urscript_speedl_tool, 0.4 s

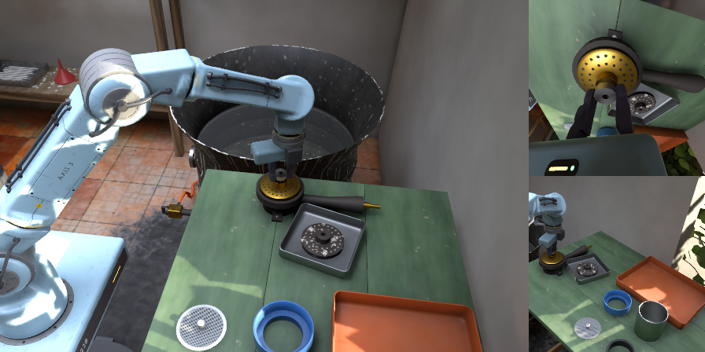R 51 661 742, 0 100 0, 96 0 29, 28. Camera 759, 0 67 74, 100 0 0

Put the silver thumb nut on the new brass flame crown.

speedl(in_tool([-0.026, -0.013, -0.002, 0.00, 0.00, 2.09]), a=5)
rq_move(255)
